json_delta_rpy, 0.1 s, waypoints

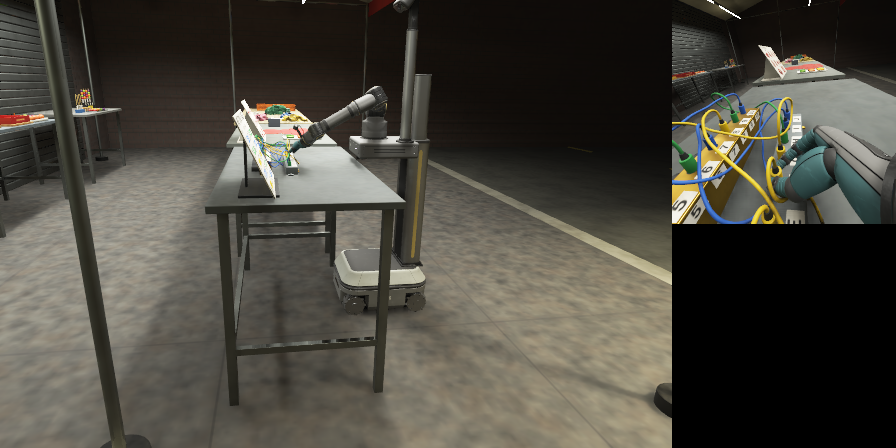R 519 142 880, 75 -12 -65, -23 -97 -9, 4, tips 11 27 104, 14 50 105, 5 36 58. Base. Camera 610 2263 1203, -15 -94 -31, -99 15 2

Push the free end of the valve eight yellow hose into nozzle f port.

{"arm": {"position": {"x": 0.7, "y": 0.6, "z": 5.5}, "rotation": {"roll": -5.6, "pitch": 3.4, "yaw": -0.2}, "grip": 0.14, "thumb": {"thumb_x": 1.8, "thumb_y": -3.3, "thumb_z": 0.2}, "index": {"index_x": -0.5, "index_y": 5.7, "index_z": 0.2}, "middle": {"middle_x": 0.0, "middle_y": 0.4, "middle_z": 3.0}}, "base": {"forward": 0.0, "left": -1.0, "turn_left": 0.0}}
